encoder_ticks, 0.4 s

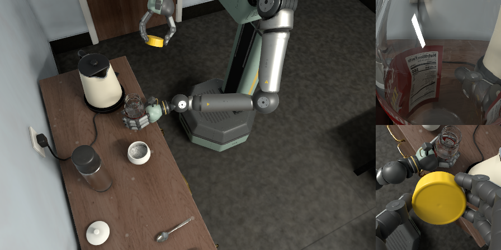R joints 145 5 -121 114 -30 8 -126, 497 132 322, 40 41 -82, 85 -50 17, 59, tips 0 -37 145, 23 27 146, 0 39 147, -23 33 146. L joints 20 44 -59 93 38 -14 134, 685 249 63, 99 -12 -5, -12 -99 -2, 26, tips 0 29 143, 23 -16 144, 0 -15 146, -23 -19 144. Torso joints 712. Camera 749 860 1009, -26 -44 -86, -90 42 5
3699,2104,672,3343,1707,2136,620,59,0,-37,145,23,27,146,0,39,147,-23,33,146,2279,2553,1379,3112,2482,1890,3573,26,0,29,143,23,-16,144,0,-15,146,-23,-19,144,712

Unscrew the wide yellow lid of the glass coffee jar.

3699,2104,672,3343,1707,2136,620,44,0,-13,139,23,13,143,0,25,145,-23,19,143,2278,2542,1381,3092,2478,1899,3576,11,0,10,137,23,-11,143,0,-2,142,-23,-14,144,712
